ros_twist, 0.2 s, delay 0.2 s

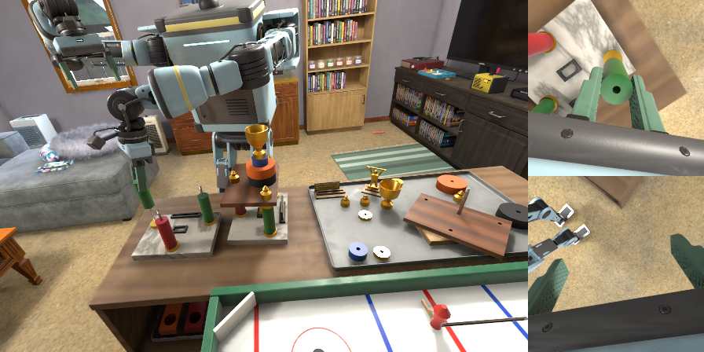R 362 -266 1200, 13 22 -97, 88 -47 1, 110. L 556 -64 965, 17 -12 -98, -58 -82 0, 29. Base. Camera 1020 423 1301, -82 -25 -52, -23 97 -10

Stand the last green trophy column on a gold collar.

right_twist: {linear: {x: 0.000, y: 0.000, z: 0.000}, angular: {x: 0.00, y: 0.00, z: 0.00}}
right_gripper: {position: 0.110}
left_twist: {linear: {x: -0.001, y: -0.001, z: -0.100}, angular: {x: 0.00, y: 0.00, z: 0.00}}
left_gripper: {position: 0.027}
cmd_vel: {linear: {x: 0.000, y: 0.000}, angular: {z: 0.00}}
